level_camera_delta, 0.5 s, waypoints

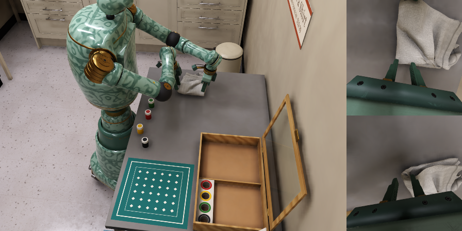R 10 1200 1390, 24 97 -8, 28 2 96, 34. L 161 1209 1380, -17 98 5, 27 0 96, 31. Base. Camera 1261, -1 72 69, 100 1 0

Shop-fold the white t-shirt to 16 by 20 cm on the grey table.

R512526500501500500500 L493519505499500499500
